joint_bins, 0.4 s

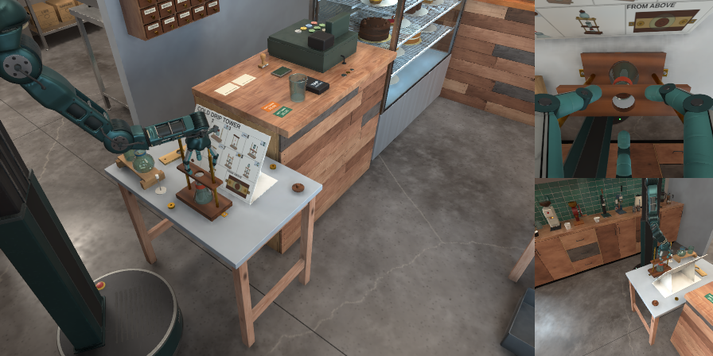R joints -8 24 68 39 -89 96, 498 128 195, -3 -2 -100, 4 -100 2, 74, tips 0 -40 150, 34 20 151, -49 28 153. Torso joints 840. Base. Camera 423 -1113 1181, 20 72 -66, 96 -29 -3

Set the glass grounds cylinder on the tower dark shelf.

128 124 164 129 107 145 165 128 124 129 132 130 129 129 127 128 128 128 128 128
